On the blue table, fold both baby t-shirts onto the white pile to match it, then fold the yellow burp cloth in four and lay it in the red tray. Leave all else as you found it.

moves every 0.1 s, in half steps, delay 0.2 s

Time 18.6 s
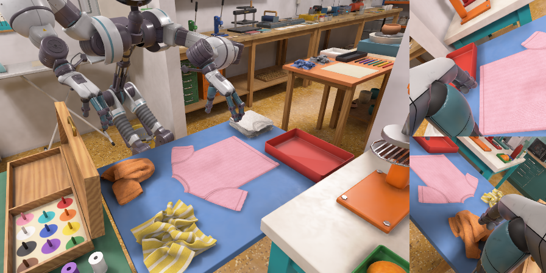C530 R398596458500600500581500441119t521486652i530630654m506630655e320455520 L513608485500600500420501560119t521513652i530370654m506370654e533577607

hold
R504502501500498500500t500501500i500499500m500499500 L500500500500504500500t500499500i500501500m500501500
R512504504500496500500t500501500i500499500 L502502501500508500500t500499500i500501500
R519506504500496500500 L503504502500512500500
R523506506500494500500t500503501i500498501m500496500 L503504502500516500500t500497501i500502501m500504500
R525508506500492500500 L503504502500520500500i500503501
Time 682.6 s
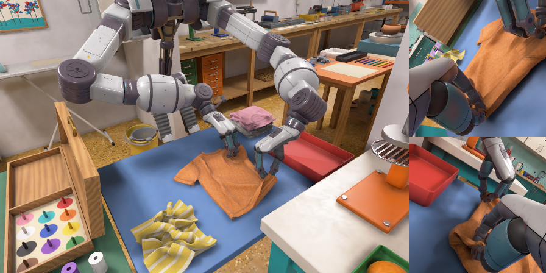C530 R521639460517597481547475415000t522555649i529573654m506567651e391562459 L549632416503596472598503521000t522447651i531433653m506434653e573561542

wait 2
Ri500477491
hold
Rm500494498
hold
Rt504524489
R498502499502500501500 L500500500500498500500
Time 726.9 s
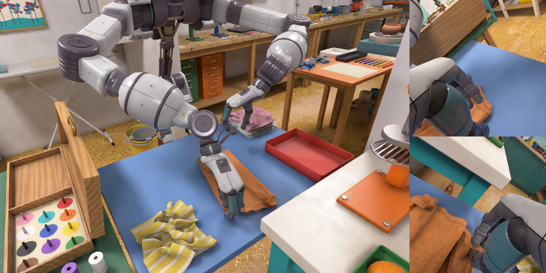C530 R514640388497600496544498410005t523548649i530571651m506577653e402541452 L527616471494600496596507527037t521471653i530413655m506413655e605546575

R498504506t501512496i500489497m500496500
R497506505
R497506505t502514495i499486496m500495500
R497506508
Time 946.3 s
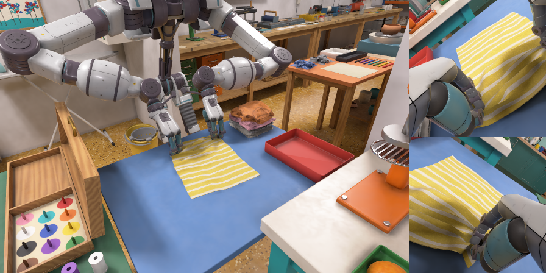C530 R464639466501600498552498415000t524554649i532571654m507566652e342539475 L504638494500600499454501589000t523444647i530431651m506427652e589586581

L500504500t500505503i500499501
Lt500506503i500497501m500499501
Lt500507502i500497501m500498501
Lt500506502i500497501m500499501
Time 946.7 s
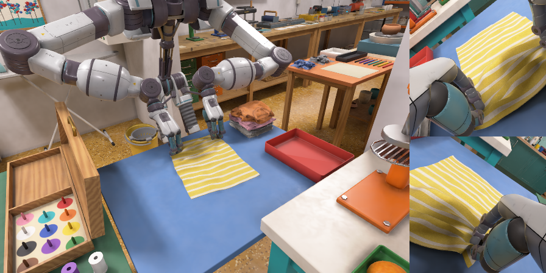C530 R464639466501600498552498415000t524554649i532571654m507566652e342539475 L504638494500600499454501589000t522447649i530431652m506427653e589586581

Lt500507502i500497501m500498501
Lt500509503i500496502m500499501
Lt500506502
Lt500501501i500499501
Lt500497500i500501500m500501500
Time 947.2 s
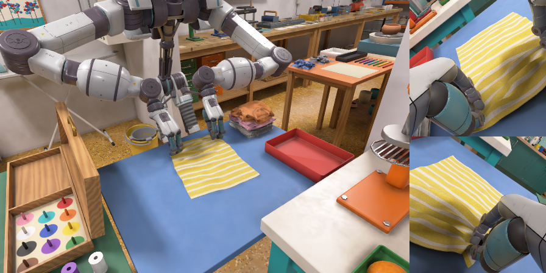C530 R464639467501600498552498415000t524554649i532571654m507566652e342539475 L504638494500600499454501589002t522450651i529429653m506427653e589586581

L502506501t501494499i500503499m500502499
Lt501491497i500505498m500504499
L501504498t501489496i500507497m500505498
L501504498t501489496i500507498m500505499
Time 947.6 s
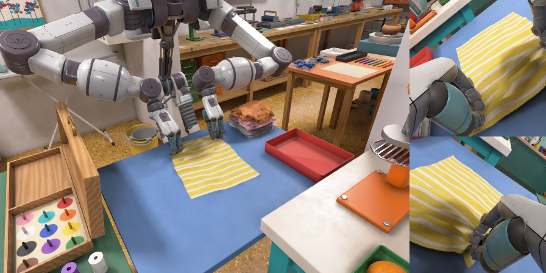C530 R464639467501600498552498415000t524554649i532571654m507566652e342539475 L504638494500600499454501589000t522449651i529430653m506427653e589586581

Lt502486494i500510496m501505498
L500504500t503480491i500514495m501506498
Lt504477489i499517493m500506497
L500506500t504477489
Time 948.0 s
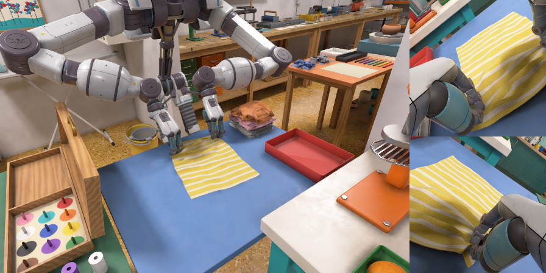C530 R464639466501600498552498415000t524554649i532571654m507566652e342539475 L504638494500600499454501589000t521445650i530432653m506433652e589586581

Lt505477489i499517493m500505498
Li500518492
Lt506477489m501505498
L500504500
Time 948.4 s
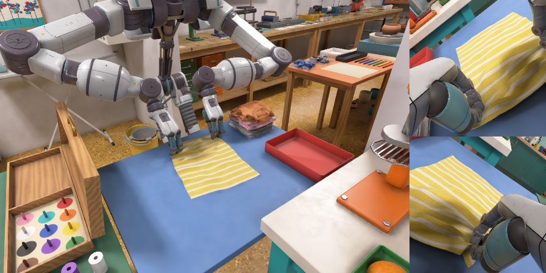C530 R464639466501600498552498415000t524554649i532571654m507566652e342539475 L504638494500600499454501589000t520443649i529432653m506436651e589586581

hold
Li499519492
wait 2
Lt504477489m500505498
R498498499 L500502500
R498492499 L498496499t504476488
R501484498502500501500 L500486497
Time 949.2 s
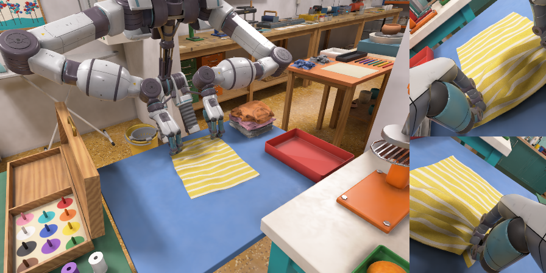C530 R464639467501600498552498415000t524554649i532571654m507566652e342539475 L504638494500600499454501589000t521442649i532433653m506436651e590586581

R501478498 L501476496502502501500m500506497
R501474496503500502500 L503474495
R501474496 L503472492502502501500
R501472496503500502500 L504470491504502501500i497519491m501505498
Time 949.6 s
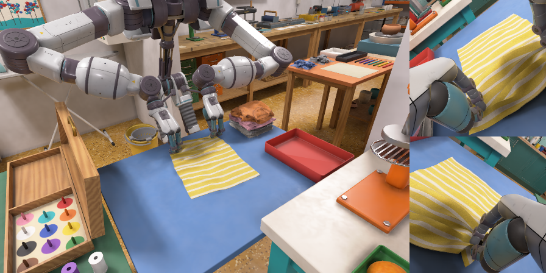C530 R464637466501600499552499415000t524554649i532571654m507566652e341538475 L504636493500600499454501589000t521442649i532432653m506436651e590585580

R501478496 L504478491e505482486
L502490494
Li499520491
Li500520491
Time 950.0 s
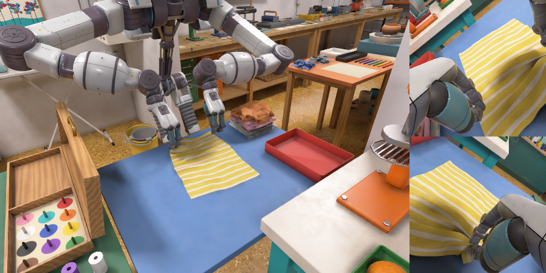C530 R464631465500600501552501415000t524554649i532571654m507566652e340536476 L505629492500600501456499590000t520442649i529432653m506437652e591582578

Lt504482491i502516494m500503499
R500500500 Lt504489494i503512496m500501500
Lt502496497i501506498m499498501
Lt500503500i500501500m499496502
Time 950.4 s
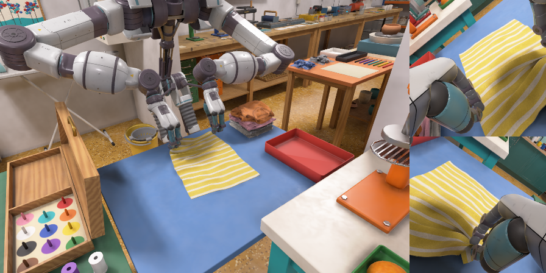C530 R464631465499600501552501415000t524554649i532571654m507566652e340536476 L505629492500600501456499590000t520442649i529432654m506436652e591581578

Lt500509502i500497501m499494502
Li500496501m499495502
L499500502t500509502i500496501m500497501
L497500500500498500500t500510502i500494501m501494501
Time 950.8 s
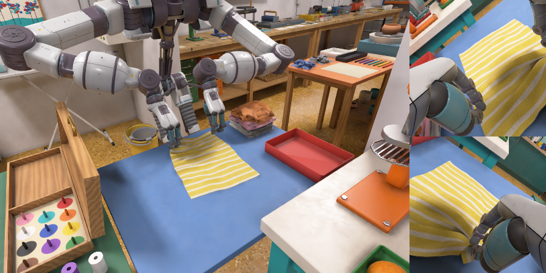C530 R464631465499600501552501415000t524554649i532571654m507566652e340536476 L505629492500600501456499590000t520446650i531431654m505433654e591581578

L497502500t500507501i500497500m501497500
L499502502498498499500t500507501i499495500m501495500
L499500502t500503501i499499500m500498500
L497500500t501504501i499496500m500495500
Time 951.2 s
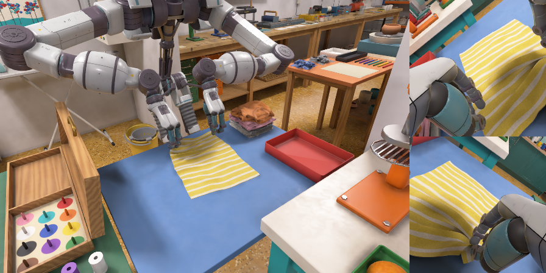C530 R464631465499600501552501415000t524554649i532571654m507566652e340536476 L505629492500600501455499589009t520456652i531426655m505428655e590582577

L497502500i500498500m500497500
L499502502500498500500t501503500i500496500m500496500
L499502502
L497500500499498502500t500502500m500497500
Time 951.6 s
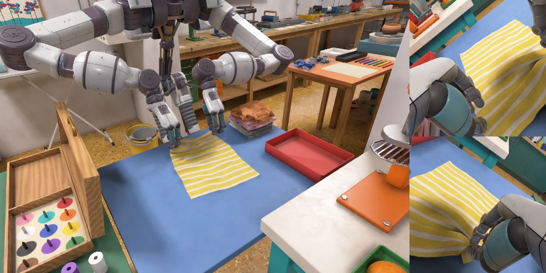C530 R464631465499600501552501415000t524554649i532571654m507566652e340536476 L504630492500600501455500589019t521462653i530422655m505423655e590582577

L497502500
L497502500t500503500i500498499m500497499
L497502500500498500500i500498500m500498500
L499502502t500503500i500497500m500498500
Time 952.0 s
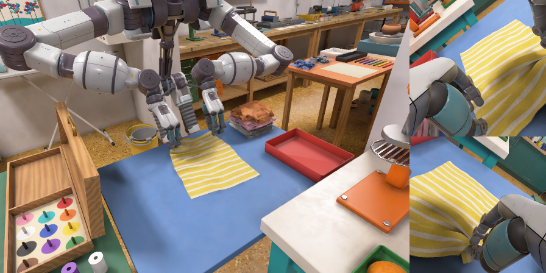C530 R464631465499600501552501415000t524554649i532571654m507566652e340536476 L504630492499600500453500588024t521464653i530419655m505419655e590583578

L499504502t500501500
L497504500t500503500i500497500m500496500
L497504500500498500500m500497500
Lt500503500i500497500m500497500
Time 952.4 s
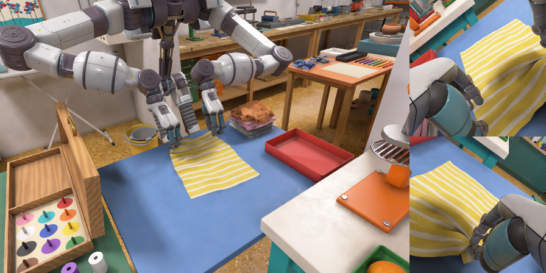C530 R464631465499600501552501415000t524554649i532571654m507566652e340536476 L503630492499600500452500588029t521467653i530417655m505417655e589584578

L497504500t500501500i500499500m500499500
L497504500t500503500i500497500m500497500
L497504500501498498500t501502500i500498500m500498500
L497504500t501504500i500497500m500497500
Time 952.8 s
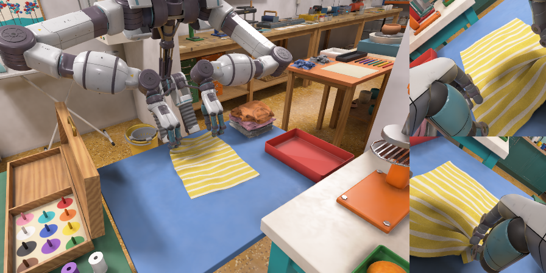C530 R464631465499600501552501415000t524554649i532571654m507566652e340536476 L503631492499600500452500588035t521470653i530414655m505414655e588584577

L496506499500498500500t500506500i500495500m500495500
L497504500t500509500i500492500m500492500
Lt500509500i500492500m500492500
hold
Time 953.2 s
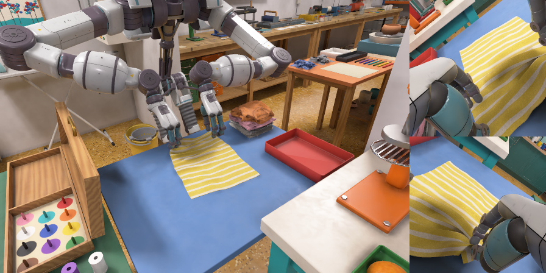C530 R464631465499600501552501415000t524554649i532571654m507566652e340536476 L502632492500600500451500587043t521473653i530410655m505410655e587585577

hold
hold
hold
hold
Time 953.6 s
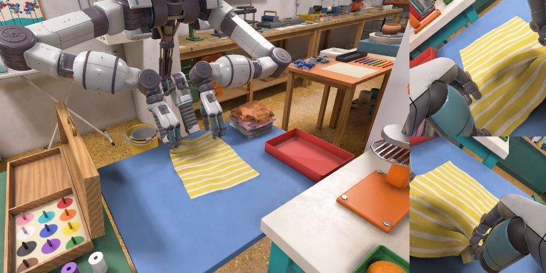C530 R464631465499600501552501415000t524554649i532571654m507566652e340536476 L502632493500600500450500587059t521482653i530403655m505402655e587586577

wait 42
L500504500
L500508500498502499500
L500512500
L500512500500504500500t500499500
L500514500e505496503
L500512500500504500500
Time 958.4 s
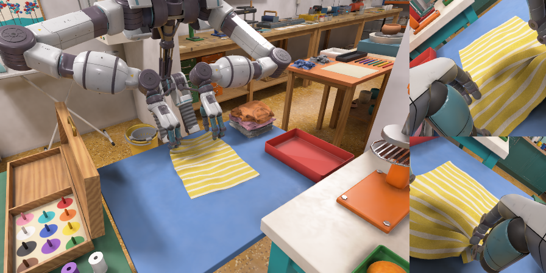C530 R464631465499600501552501415000t524554649i532571654m507566652e340536476 L502634492500600500451500587059t521482653i530402655m505402655e587586577

L500510500
L500510500
hold
hold
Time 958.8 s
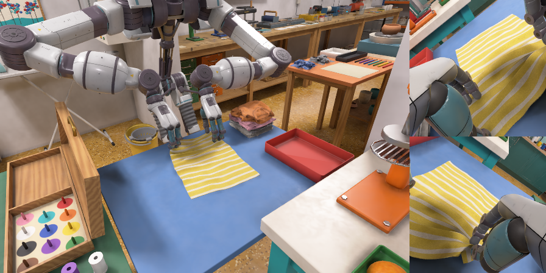C530 R464631465499600501552501415000t524554649i532571654m507566652e341536476 L502636493500600500454500589059t521481653i530402655m505402655e588586578

hold
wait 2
L500502500
L500504500
L500506500
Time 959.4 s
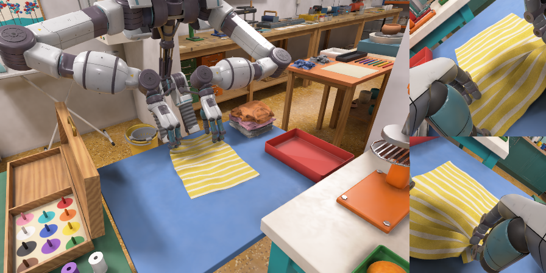C530 R464631465499600501552501415000t524554649i532571654m507566652e341536476 L502637492500600500454500589058t521481653i530402655m505402655e588586578

L500506500m501500500
hold
hold
hold
hold
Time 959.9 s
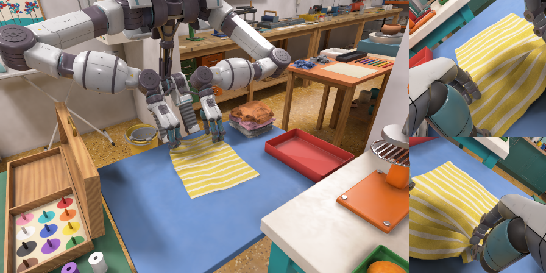C530 R464631465499600501552501415000t524554649i532571654m507566652e341536476 L502637492500600500453501588058t521481653i530403655m506403654e588586578

hold
Li499500500
Lt500499500i499502499m500501500
L499504502t500496500i500503500
Lt501488499i500508499m500504499
Lt501479497i500512499m500507499
Lt502476496i500515498m500509499
Li500512498m500508499
L500502503t500495499i500506499m500506500
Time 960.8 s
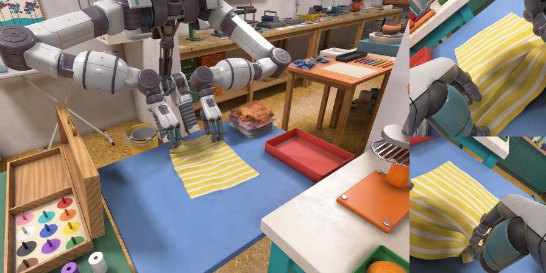C530 R464631465499600501552501415000t524554649i532571654m507566652e341536476 L502638493500600500454500589043t522471652i530410654m506406653e587586578

L499504502t499503502i500501501m500504501
Lt499507502i500498501
Lt499506502i500498501
Lm500501501
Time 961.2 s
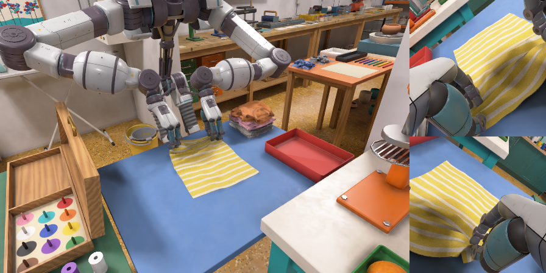C530 R464631465499600501552501415000t524554649i532571654m507566652e341536476 L502638493500600500453500589019t523457650i530421653m506415653e587587579

Lt500505502i500497501m500499501
L500506503t500510502i500493501m500496501
Lt499513502i500490501m500493501
L499504502t499513502i500491501m500493501
Lt499512501i500493500m500494500
